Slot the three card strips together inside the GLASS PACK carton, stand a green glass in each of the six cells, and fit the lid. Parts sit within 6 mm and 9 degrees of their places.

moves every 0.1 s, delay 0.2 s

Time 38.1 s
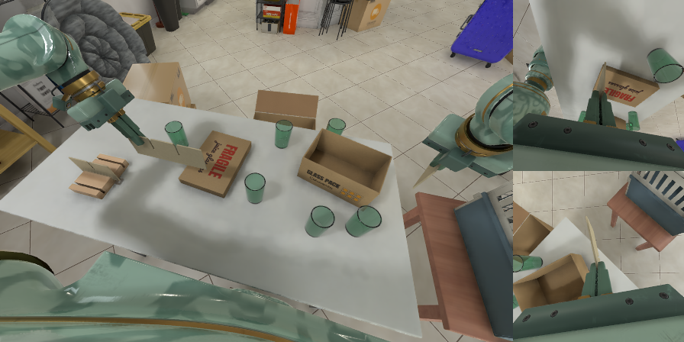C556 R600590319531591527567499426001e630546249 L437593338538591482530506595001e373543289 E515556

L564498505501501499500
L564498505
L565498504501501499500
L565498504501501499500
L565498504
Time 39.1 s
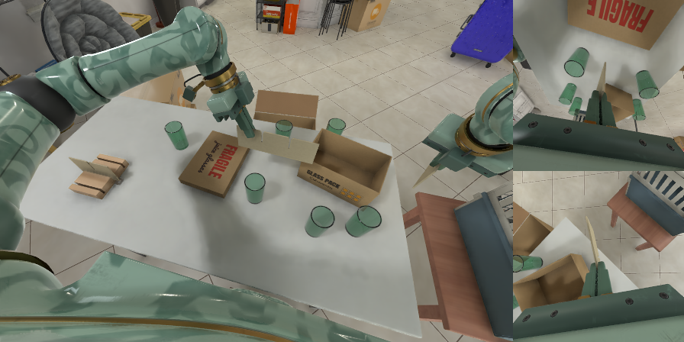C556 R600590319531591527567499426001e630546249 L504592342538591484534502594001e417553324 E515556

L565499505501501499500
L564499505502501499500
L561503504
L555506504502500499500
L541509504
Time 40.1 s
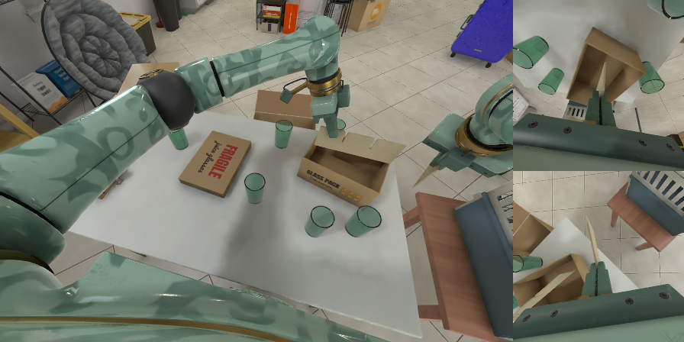C556 R600590319531591527567499426001e630546249 L551596345538591486536500593001e463553325 E515556

hold
hold
L499500500
hold
L499500500
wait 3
L499506500
L499513500
L499521502500503500500
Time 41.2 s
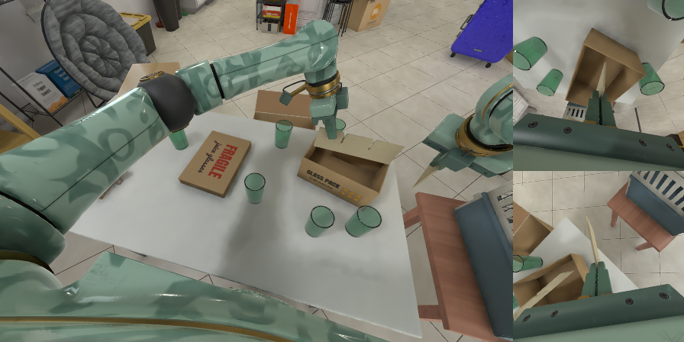C556 R600590319531591527567499426001e630546249 L550598346538591486536500593001e462554325 E515556

R498500500 L501525503501507500500
R493500503 L502529504501510500500
R485499508 L503531505501512500500
R473499514 L502530505500512500500
R463500519 L502527505500510500500
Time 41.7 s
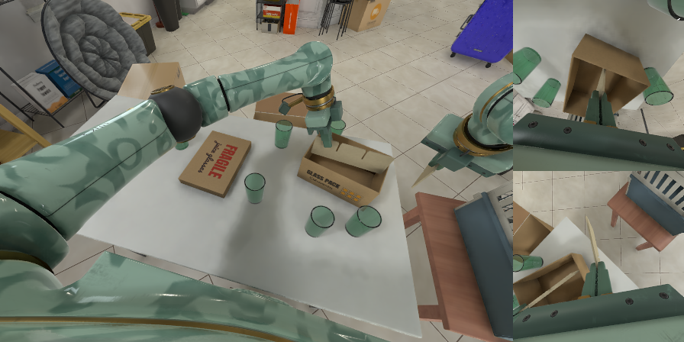C556 R597590321531591527567499426001e629546253 L551611347536591480548500588001e468560321 E515556

R458499521 L501522503
R459499518 L500517501501502500500
R468499513 L499512500
R477500508 L500508499
R480501506501500500500
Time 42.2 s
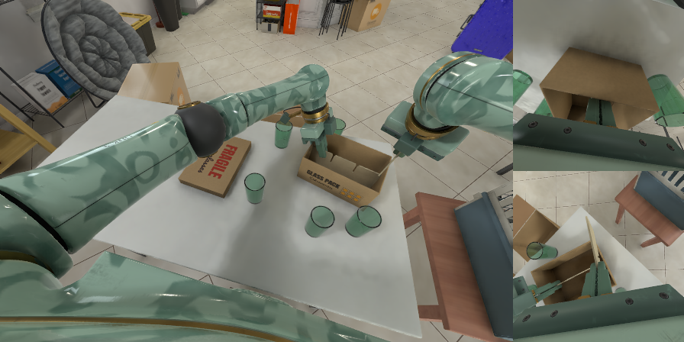C556 R579590329532591527567499426001e617545270 L551622348534591477557500582001e476563317 E515556

R478503506
R481508506
R486511505
R493510502
R497506500
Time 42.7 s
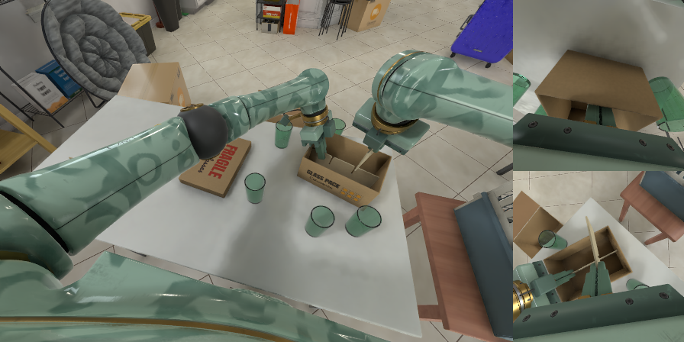C556 R569592333532591528567499426001e611546277 L551623348533591477557500582001e477563317 E515556

R500503500
hold
hold
hold
L500500500500500500500
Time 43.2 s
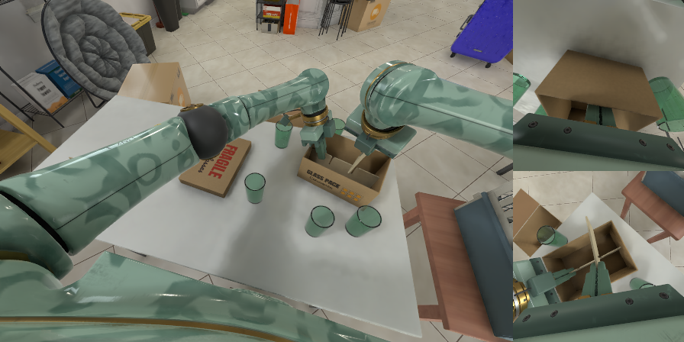C556 R568595333532591528567499426001e610547277 L551623349533592477557500582001e476563317 E515556

hold
hold
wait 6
R500506500 L500499500500500500510
R500512500 L500499500500500500507
R500513499500497500500
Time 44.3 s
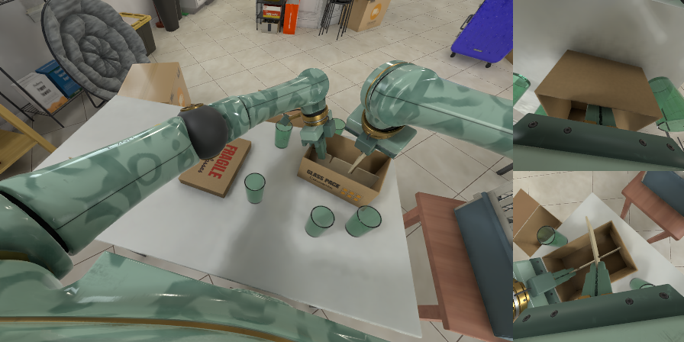C556 R568596333532591528567499426001e610548277 L551623349533592477557500582008e476563317 E515556

R501510499500493500500
R502509498500488500500
R502509498501485500500
R502509498501486500500 L500500499
R501511498500489500500
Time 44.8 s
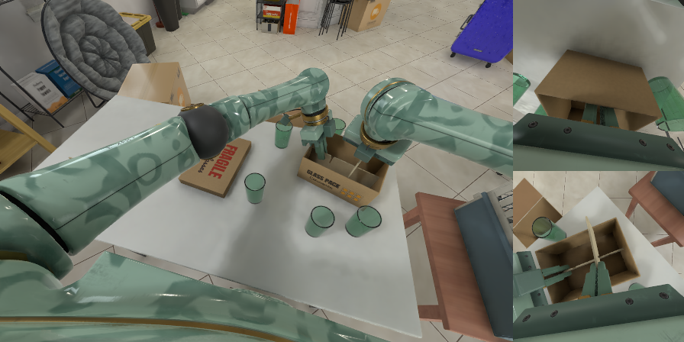C556 R568602333527591532578499437001e613554273 L551622349533592477557500582007e477562316 E515556

R500513499500494500500
R500515499
R500516499
R500517499
R500517499
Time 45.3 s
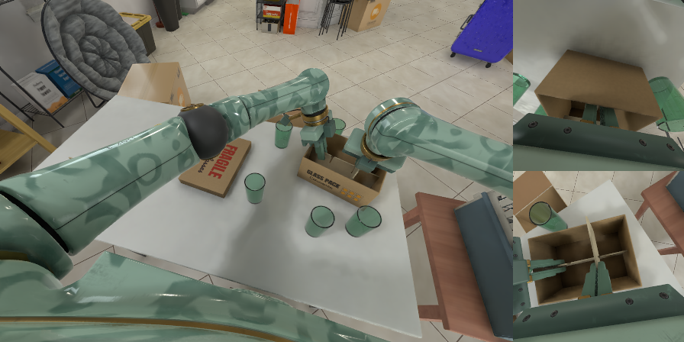C556 R569608332524591535584499445001e614559270 L551623348533592477557500582007e476563317 E515556

R500516500
R500510499
hold
hold
hold
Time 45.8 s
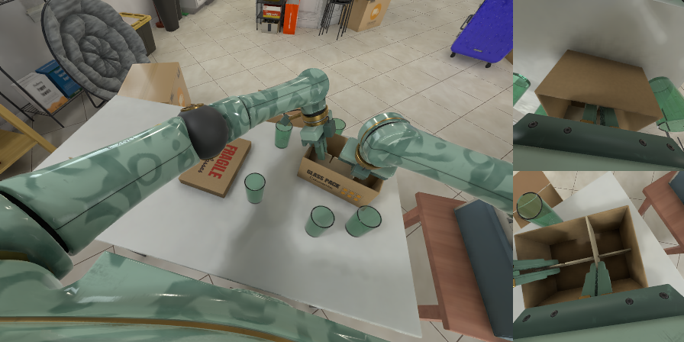C556 R569614332524590535584499445001e614562269 L551623348533592477557500582007e477563317 E515556

R500507500
R500513500
R500518499
R500517499
R500514499
R500511500
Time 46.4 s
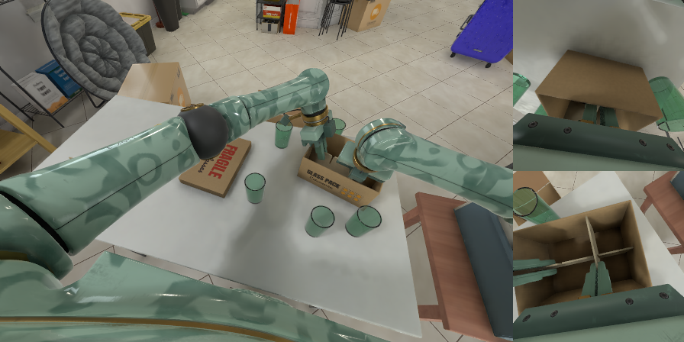C556 R569619332524590535584500445001e613565268 L551623348533592477557500582007e477563317 E515556

R500507500
hold
hold
R500506499
R500508499
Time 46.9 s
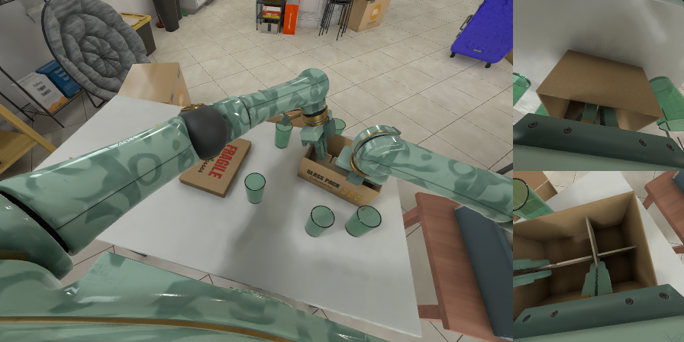C556 R569621333524591535584499445001e613566268 L551623349533592477557500582007e477563317 E515556

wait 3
R500510499
R500511499
hold
hold
R500513499
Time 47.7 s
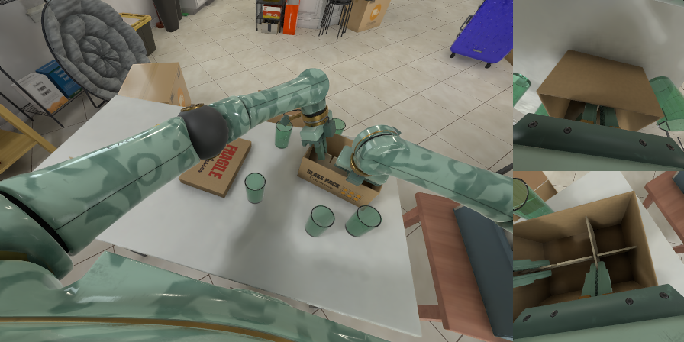C555 R569621333523591535584500445001e613566269 L551623349533592477557500582007e477563317 E515556

R500514499500500500500
hold
hold
R500514499500500500529 L500501501500500500519
R500513499 L500502501499500500500
hold
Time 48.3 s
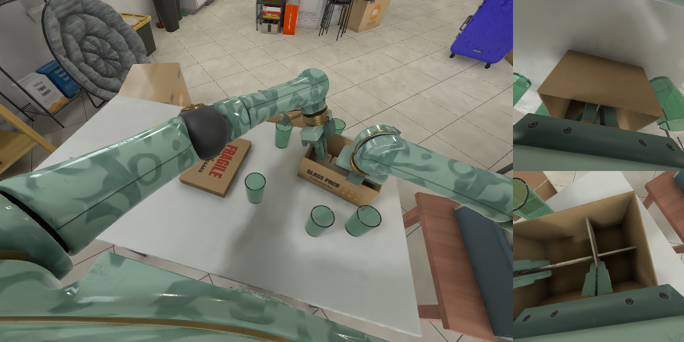C555 R569622333523591534584500445013e613567269 L551623349533592477557500582022e477563317 E515556

hold
hold
R500498500 L499498499
R500491500 L500492499
R500480500 L499481499
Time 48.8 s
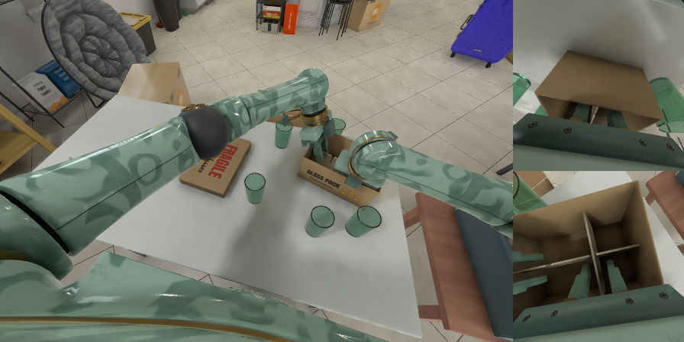C556 R569624332523591535584500445030e612568268 L551623348533591477557500582026e477563317 E515556

R499466500 L499466498
R499456500499501501500 L498456498501500500500
R497447500496503503500 L491456499501499501500
R494444499493507507500 L480464499501499502500
R489452498490512512500 L461476498501498505500
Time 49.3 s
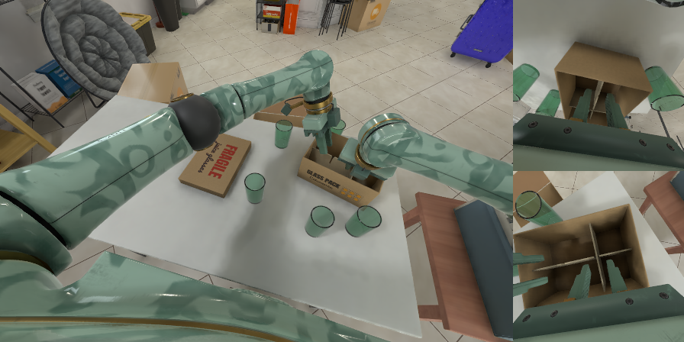C556 R568606333522592533583500444030e614558271 L550606348533592478556499583026e470557321 E515556

R485464498486516517500 L444486498502498507500e445494516
R483473498484517519500 L434495497503497508500
R483477498485518519500 L431499497503497509500
R482478498486518520500 L430501496503497509500
R482478498487518521500 L431502496502497509500
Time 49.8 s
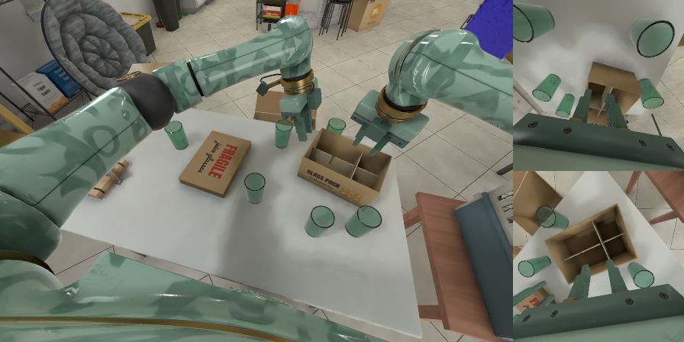C556 R562589332503599510567505426030e612543276 L526599347525596484552500585026e443554327 E515556

R482478499488517522500 L431503496502497509500
R482478500490517522500 L431503497502497510500
R481477501492517523500 L430503497503497510500
R481477502493517523500 L430502496503497509500
R482476502494518524500 L430502496502497509500
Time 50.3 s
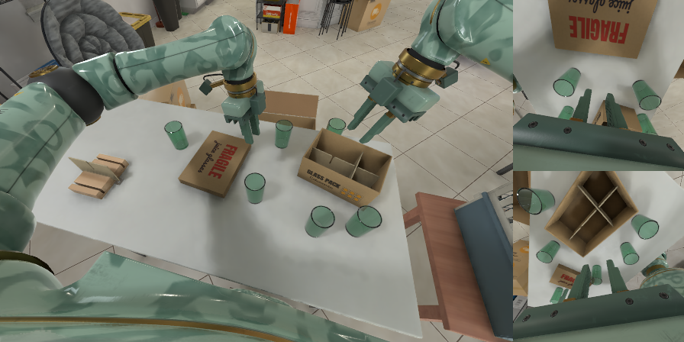C556 R552576332462592494534508406030e612541276 L487600346509599492546503589026e415550323 E515556

R482475503495518524500 L430502496502497510500
R483475503496517524500 L431502496502497510500
R483475504497517524500 L431502497502497509500
R484475505497517524500 L430502497502497509500
R486476505498516523500 L430502496502497510500
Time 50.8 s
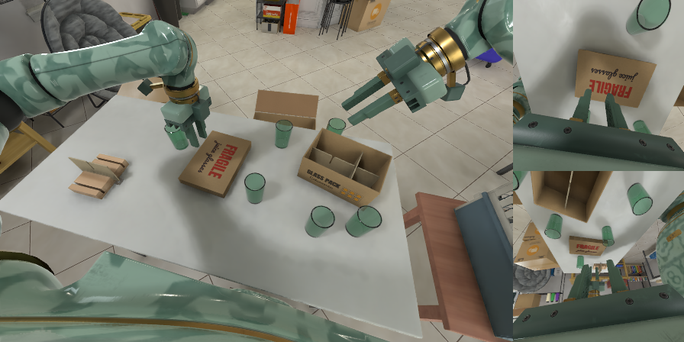C556 R542563334427568505499506400030e617547270 L452600345495600497541505591026e391546310 E515556

R489480504499514519500 L430502496502497510500
R492486502500510514500 L430502496502496510500
R494491501500506509500 L430501496502496509500
R497495501500504506500 L431501496502497509500
R499498500 L431502496502497510500
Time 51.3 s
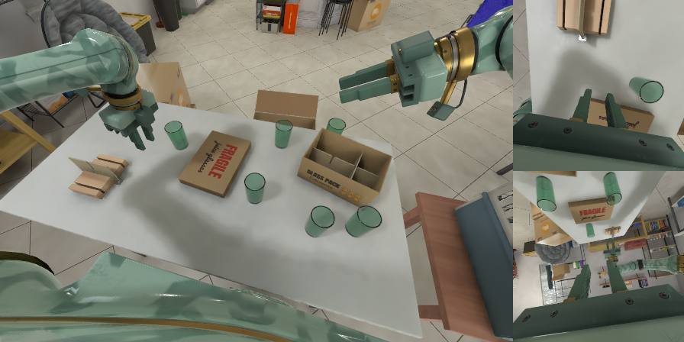C556 R537555336413545521477501403030e620554265 L420601343480598500534507594026e375543292 E515556

L432503496502496510500
L435507496502496509500
L441511496502497508500
L458515497501498506500
L475517498501499504500
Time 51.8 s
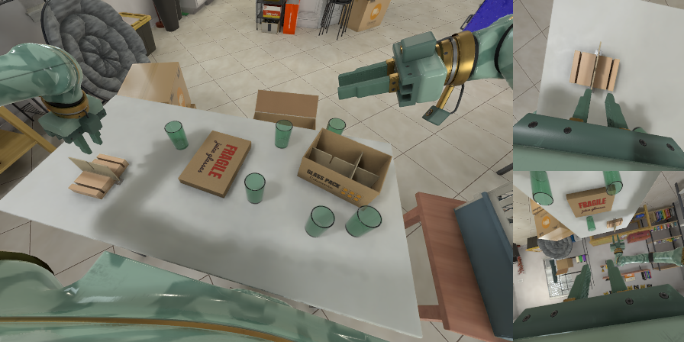C556 R537554336412542523475500403030e620555264 L382604341464593501527509596026e368539277 E515556

L489515500
L496510500
hold
hold
hold
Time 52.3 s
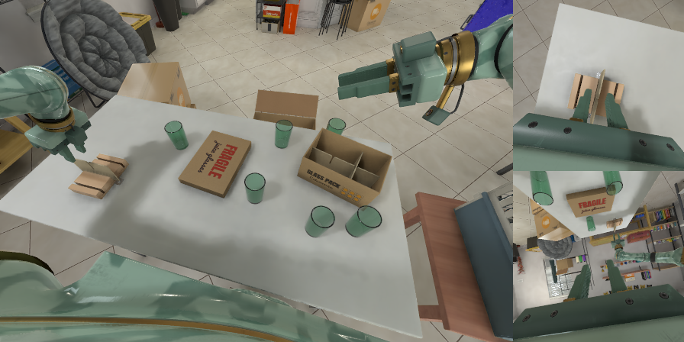C556 R537554336412542523475500403030e620555264 L375610340461592501526510596026e367539276 E515556

L501500500
L501502500
L501509499
L501516499501501500500
L500521500501501501500
L500521500
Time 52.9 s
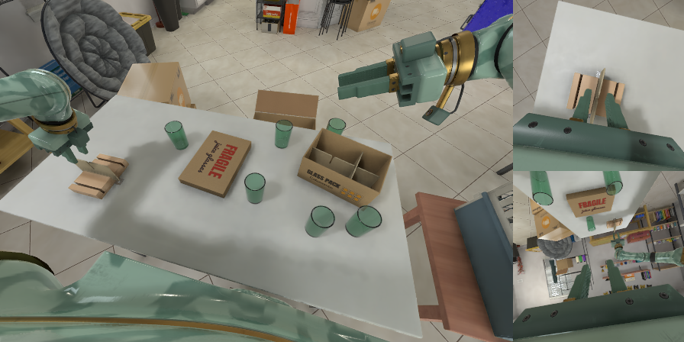C556 R537554336412542523475500403030e620555264 L376614340461592502526509596026e367540277 E515556

L500517500500501501500
L500510500
L500504500
hold
hold
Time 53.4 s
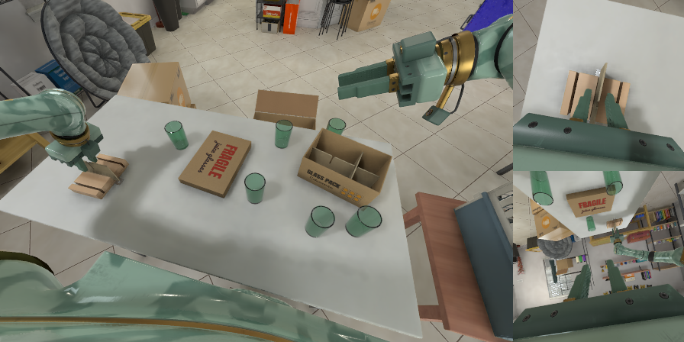C556 R537554336412542523475500403030e620555264 L376621340460591502527510596026e368541279 E515556

hold
hold
hold
L501499499
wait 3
L500499500500500500474
hold
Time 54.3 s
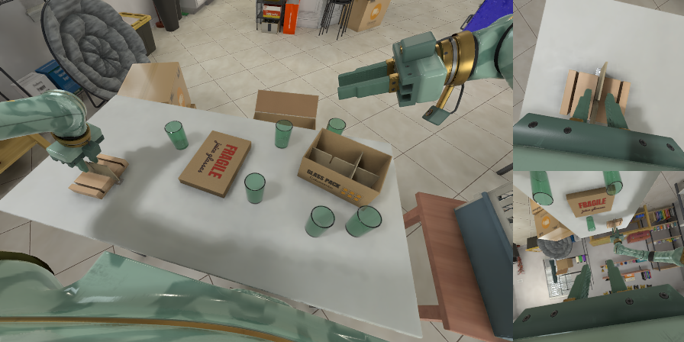C556 R537554336412542523475500403030e620555264 L376621340460592503528509596026e368541279 E515556

L500498500
L500499500
hold
L500499500
L499493500
L499485499500499499500
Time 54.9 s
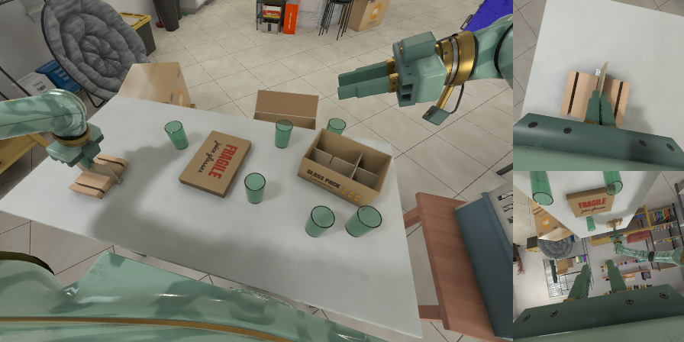C556 R537554336412542523475500403030e620555264 L376621340460591502528510596002e368541279 E515556

L499476499
L500468499
L503460500500499499500
L510455500499499497500
L527458500498500492500
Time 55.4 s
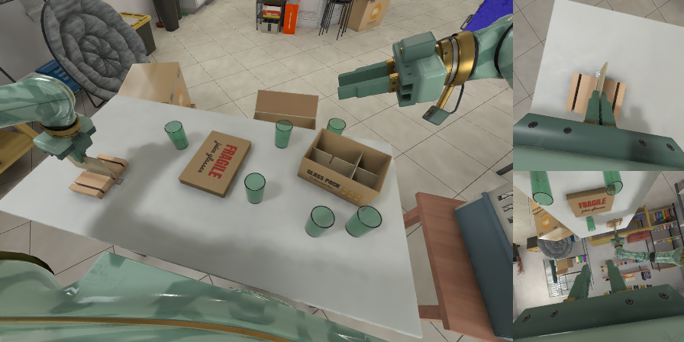C556 R537554336412542523475500403030e620555264 L376607340461592502527509596002e367538275 E515556

L545465500497500487500
L558476501495499483500
L566483501494499480500
L569488500494500479500
L570488499495500478500e510501523
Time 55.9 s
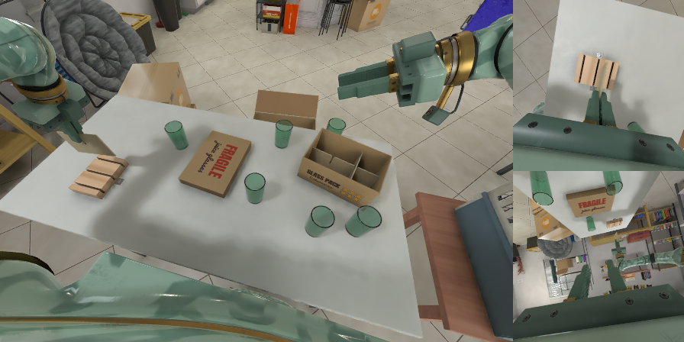C556 R537554336412542523475500403030e620555264 L396592341480598497527508596002e369539281 E515556

L570488499495499478500
L570487499495499478500
L570488499495499478500
L570488499495499478500
L569487499495499478500
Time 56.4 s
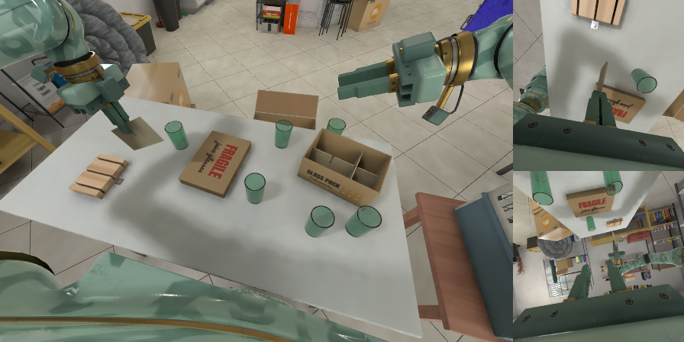C556 R537554336412542523475500403030e620555264 L435585341520597488529506596002e375540293 E515556

L569486500495499477500
L569486500495499477500
L569486500495499478500
L569485500495499478500
L568485500495499478500
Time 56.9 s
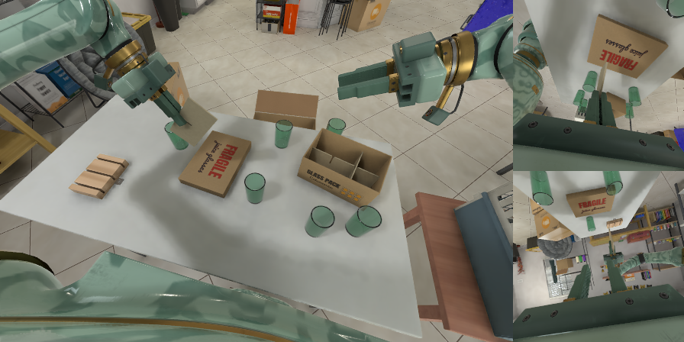C556 R537554336412542523475500403030e620555264 L470579341555582480529503596002e385545305 E515556

L567485500496498478500
L567485500496498478500e529520518
L562486500496498479500e529520516
L554488500496499482500e528520513
L540491500497499486500
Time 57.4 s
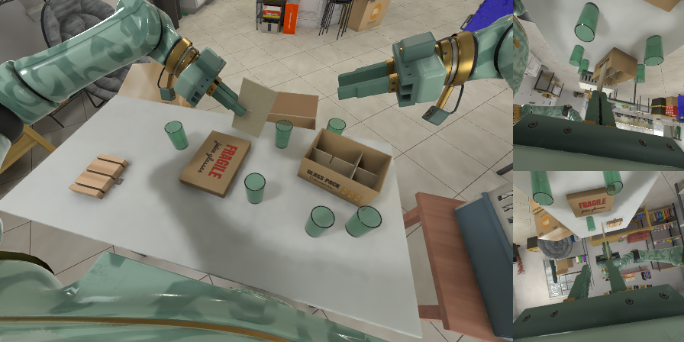C556 R537554336412542523475500403030e620555264 L501572340578557476529501596002e399555315 E515556

L528493500498499490500
L517496500499499494500
L510498500500499496500
L505499499
hold
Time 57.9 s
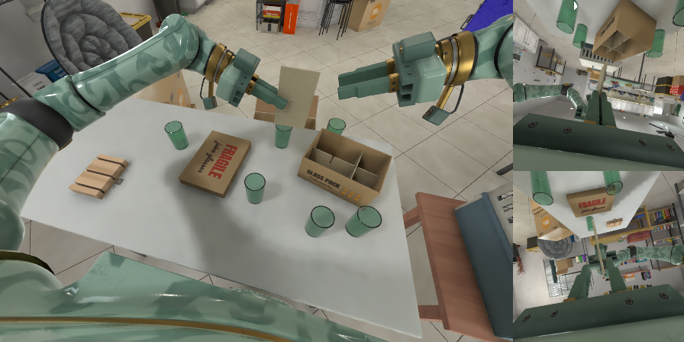C556 R537554336412542523475500403030e620555264 L517568340588540475527499596002e407561318 E515556

hold
hold
R493502501 L500500500
R487505502
R480508504499500499500
R477509504
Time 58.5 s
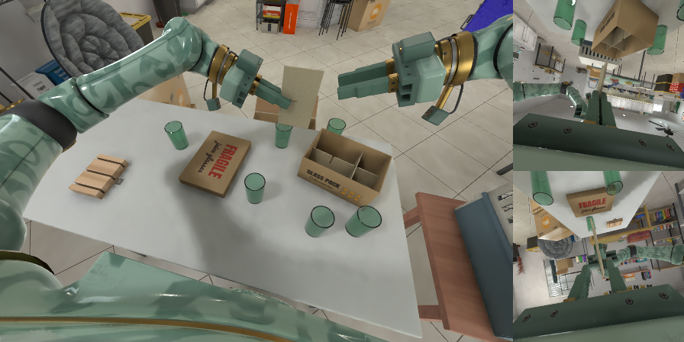C556 R535555336412542523475500403030e619556266 L518568340589540476527499596002e407561318 E515556

R480508504
R485507503
R490505502
R493503502
hold
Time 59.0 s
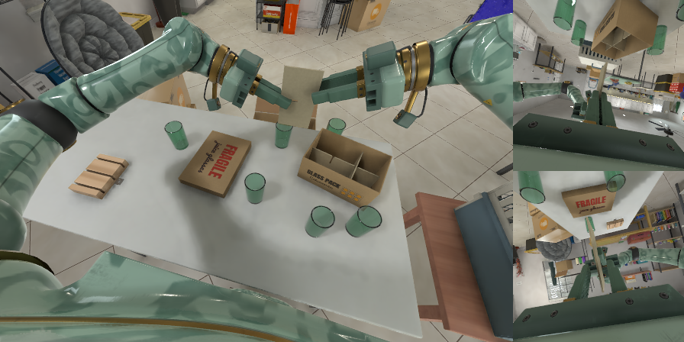C556 R525559338412543522475499403030e614558270 L518568340589540476527499596002e408561318 E515556

hold
hold
R500500499501500500470
hold
hold
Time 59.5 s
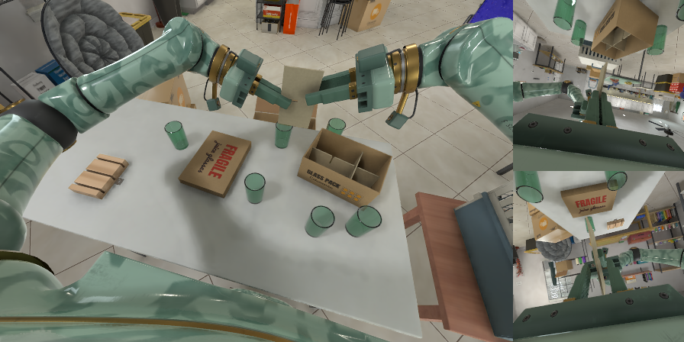C556 R524560339412543523475500403012e614558271 L518568340589539476527499596002e408561318 E515556

hold
hold
L500499499499500500500
R500499499500500500500
hold
hold
L499500500500500500524
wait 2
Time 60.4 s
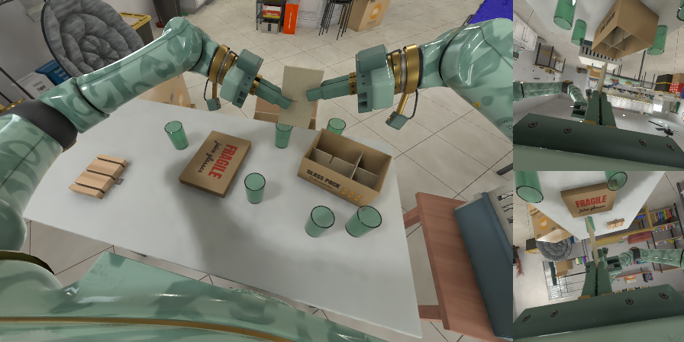C556 R524560339412543523475499403001e614558271 L518568340589539476527499596020e408561318 E515556

hold
hold
L498499500
L491499502
L481500504501501501500
L466504508503505504500
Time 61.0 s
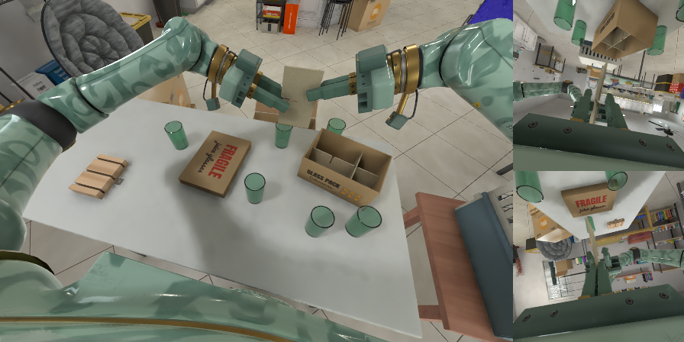C556 R524560339412543523475500403001e614558271 L515568341588540475527499596026e406561317 E515556

R499500500500500499500 L455508512506509508500
R501503500500498496500 L452512513510515512500
R505506499500495491500 L455516513513519516500
R509510498500491485500 L460518512514521518500e508478510
R512514498500488479500 L464518510514521519500
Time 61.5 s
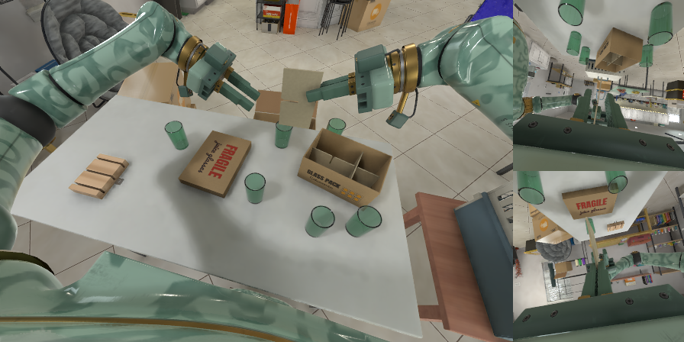C556 R526562339415550519479502402001e613556272 L493574347572560465549492587026e402556316 E515556

R513517499500486476500 L466518510514521518500
R514518499501485475500 L466519511515521518500
R515517499502485475500 L466518513517521517500
R516515499502486475500 L466517514518521516500
R517515500503486474500 L466517514519521514500
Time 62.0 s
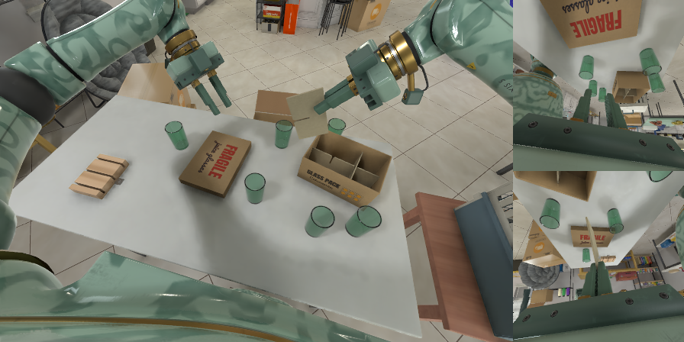C556 R533571338441581501507507400001e608545280 L475584354536586464580492560026e407548320 E515556

R517515501504486474500 L467517515520521512500
R516515501505486475500 L467517515521520510500
R516515502506486476500 L468516516521520508500
R516514502507486477500 L469515516522521507500
R515512502508487478500 L470514516523521505500
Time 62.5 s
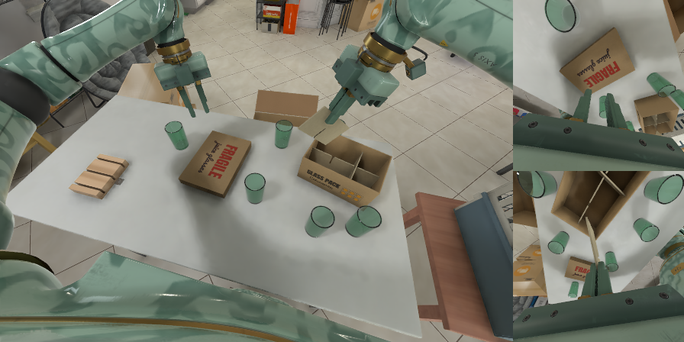C556 R542579339482598499535505406001e600536286 L458592362510599489597493523026e403550318 E515556

R512509502507490483500 L471514516523520504500
R509506502506492487500 L472514516522520503500
R510508503507491486500 L473515516522520503500
R512511503509489483500 L475516515520519503500
R513515503510487481500 L481515511516514503500
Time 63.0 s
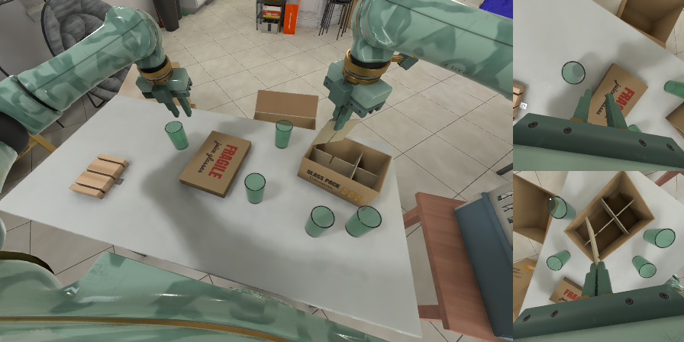C556 R548583341508599510551504414001e597534287 L445599370507597522599496488026e391559307 E515556

R513518504510487482500 L488513507511510502500
R510520504508490486500 L494511504506505501500
R506518502505494491500 L497508502
R502514500 L499504500
R501509499 L500501499
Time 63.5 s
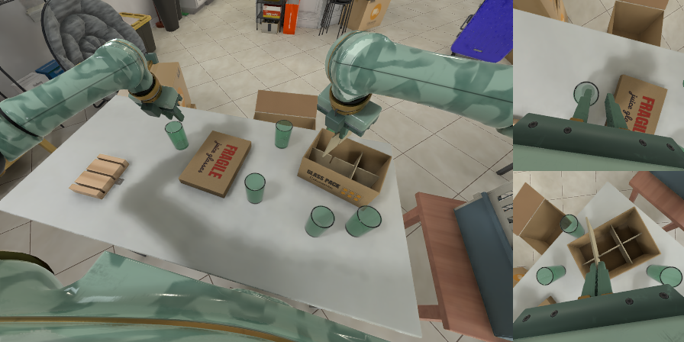C556 R553592343531591527567500426001e597539288 L439606373509593537596502472026e385562300 E515556

hold
hold
hold
R500506500500501500500
R501511500
R502513499500498499500
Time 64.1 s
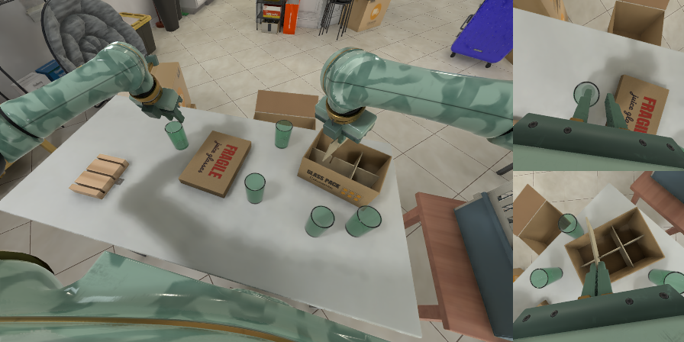C556 R553595343531591528567499426001e597541288 L439606373509593537596502472026e385562300 E515556

R502511499500494499500
R502510498501489500500
R502509498500485501500
R502509498500485500500
R502510499500488500500
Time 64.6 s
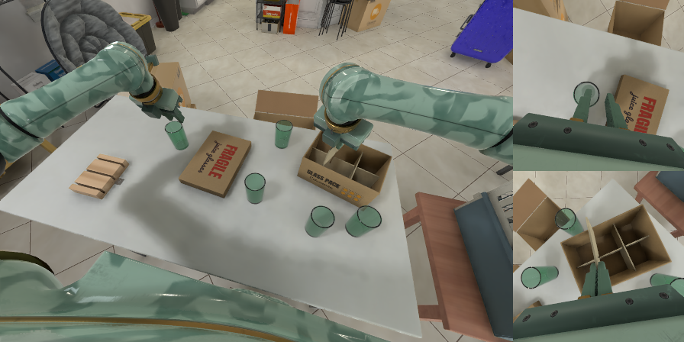C556 R554601342529590531575499434001e600547285 L439606373509593536596502472026e385562300 E515556

R501513499
R500515499500498500500
R500517499
R500518499
R500518499
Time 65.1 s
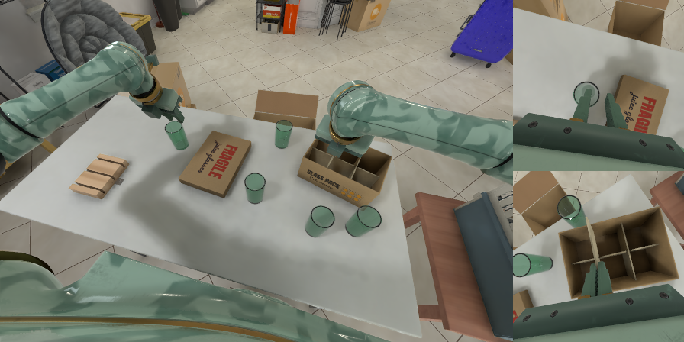C556 R555608342524591535583499445001e602553283 L439606373509593537596502472026e385562300 E515556

R500516499
R500511499
hold
hold
hold
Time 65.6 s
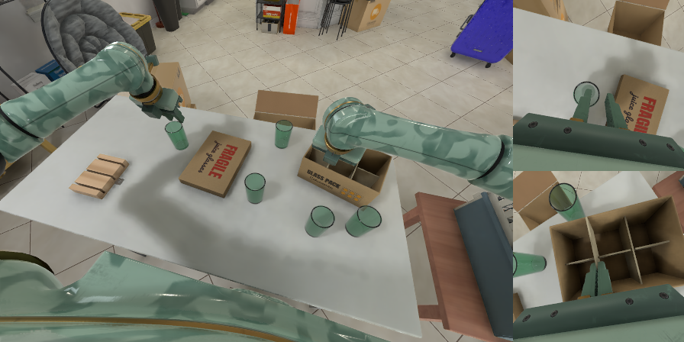C556 R555614342524590535584499445001e601556282 L439606373509593536596502472026e385562300 E515556

R500506499
R500512499
R500516499
R501517500
R500515499
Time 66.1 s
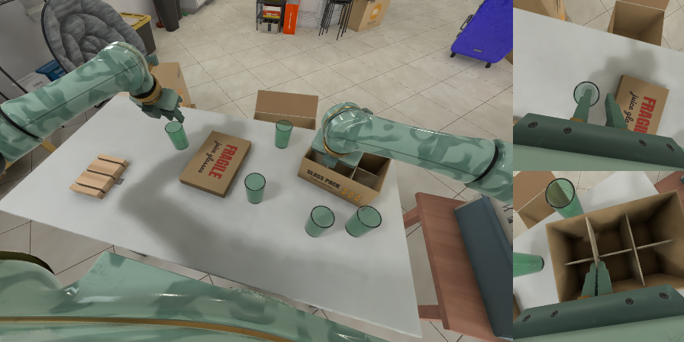C556 R555618342524590535583499445001e601558282 L439606373509593537596502472026e385562300 E515556

R500511499
hold
R500504499
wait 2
R500505499
R500507499
hold
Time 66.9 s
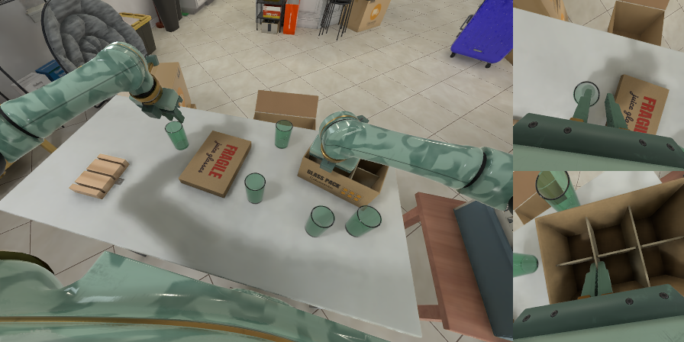C556 R555621342524591535584499445001e600561282 L439606373509593537596502472026e385562300 E515556

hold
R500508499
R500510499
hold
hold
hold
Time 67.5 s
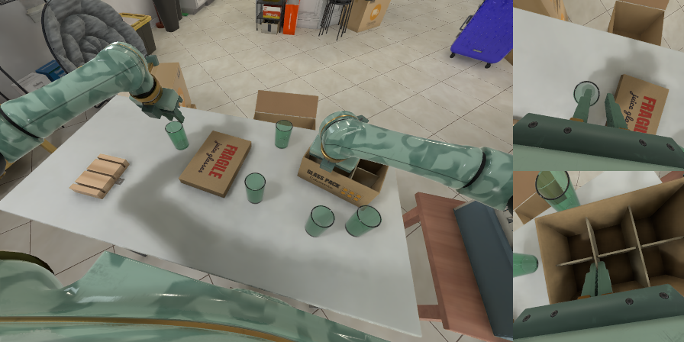C555 R555621343524591535584499445001e600561282 L439606374509593537596502472026e385562300 E515556

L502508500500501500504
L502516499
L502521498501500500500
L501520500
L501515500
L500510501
